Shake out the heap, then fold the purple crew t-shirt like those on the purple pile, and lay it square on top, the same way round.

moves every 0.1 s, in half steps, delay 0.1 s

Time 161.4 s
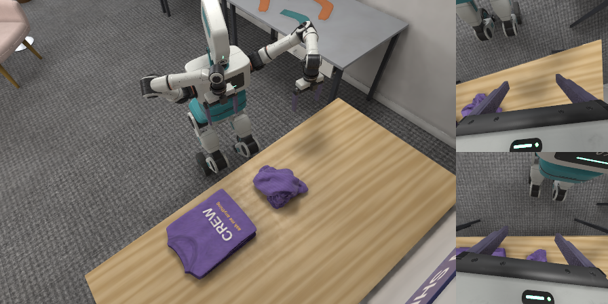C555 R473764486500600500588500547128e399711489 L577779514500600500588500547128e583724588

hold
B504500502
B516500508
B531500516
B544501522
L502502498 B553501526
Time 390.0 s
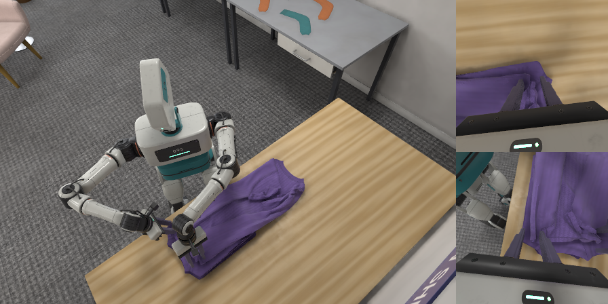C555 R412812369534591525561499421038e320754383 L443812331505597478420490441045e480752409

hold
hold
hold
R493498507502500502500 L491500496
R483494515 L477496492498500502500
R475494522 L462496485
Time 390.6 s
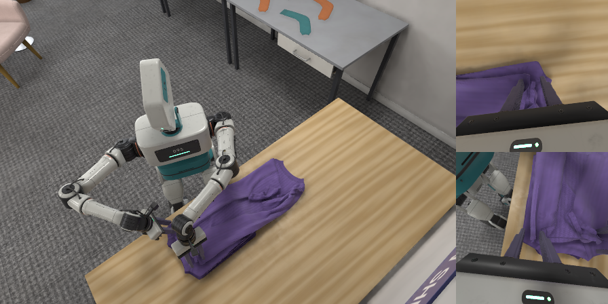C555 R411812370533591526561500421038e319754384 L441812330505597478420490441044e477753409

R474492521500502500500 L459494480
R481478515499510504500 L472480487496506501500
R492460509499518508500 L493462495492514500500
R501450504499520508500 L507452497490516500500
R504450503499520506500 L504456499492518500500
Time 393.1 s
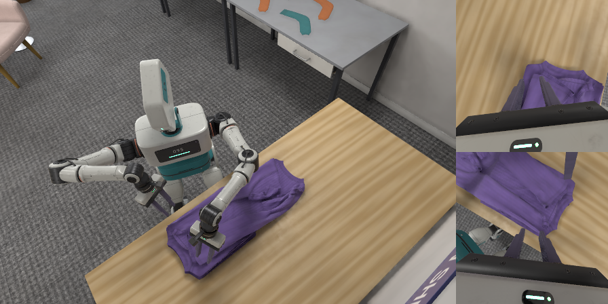C555 R414788380527595485445502417038e322727396 L452800331476593473417495555041e502753415

R513496509500530502500 L533500508496530497500
R515496509502532502500 L535500509496532497500
R515496509502532500500 L535500509498532498500
R515498509500530500500 L535500507498530498500
R511500508500524502500 L529500508496524497500
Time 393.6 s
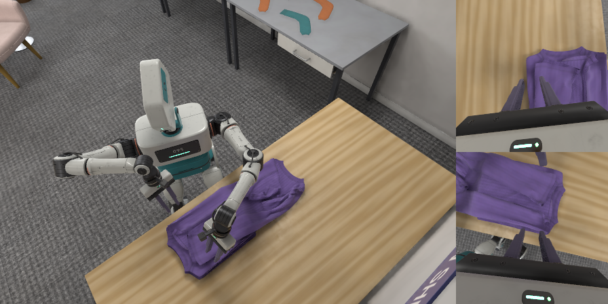C555 R418787382520596478423501436038e330719398 L462800333471593479436498577041e507755416

R509500508500518502500e522478510 L521500506498518500500
Re511486508 L511502504
R502500500 L504502501500502500500
hold
hold
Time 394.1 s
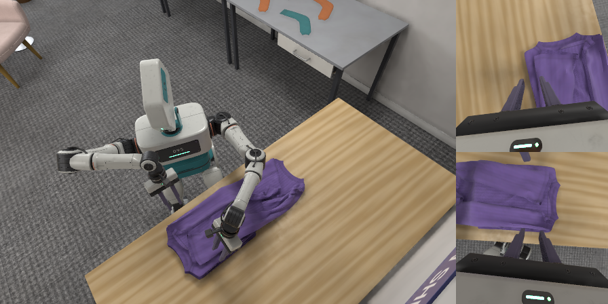C555 R420787383516596476416500445038e334716400 L466800334469593480445499584041e508756417

hold
B500500505
B500500515
B500500526
B500500537
R502500500 L502500500 B500500546
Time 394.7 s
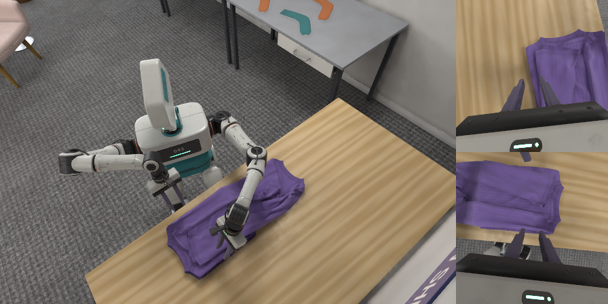C555 R424787384517596477419500442038e337716397 L471800337470593479441499581041e511756421

B500500554
B500500562
L502500502 B500500568
B500500573
B500500577
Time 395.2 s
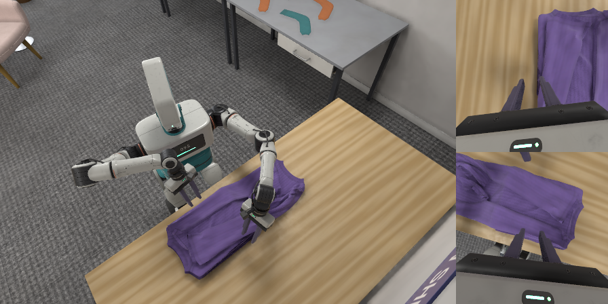C555 R444787389522596481433500426038e356716383 L501800353475593473426499567041e521756444

B500500579
B500500579
B500500578
B500500575
B500500571
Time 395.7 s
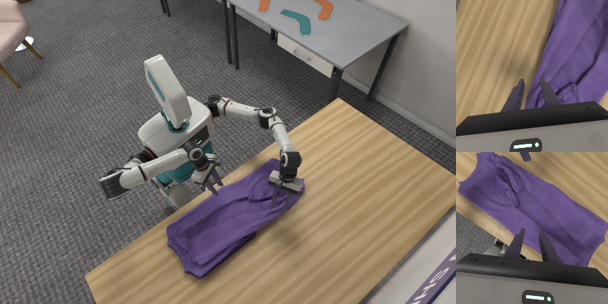C555 R469787402526596488458500409038e387716371 L534800385484593467409499542041e526756478

B500500566
B500500560
B500500552
L500500498 B500500543
B500500533
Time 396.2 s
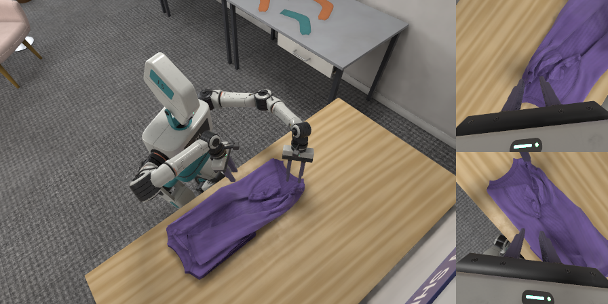C555 R485787419528596495481500402038e413716369 L553800418492593464402499519041e523756506

L498500498 B500500523
B500500512
R498500498 L498500498
hold
hold
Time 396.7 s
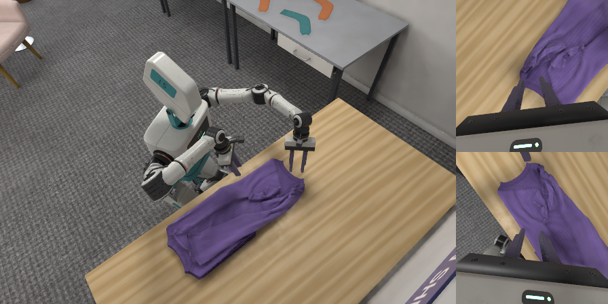C555 R489787424529596497488500401038e421716369 L556800428495593464401499512041e521756514

hold
L493500493500504500500
L485502483502508498497
L478506475502514498500
L473508468502518498500
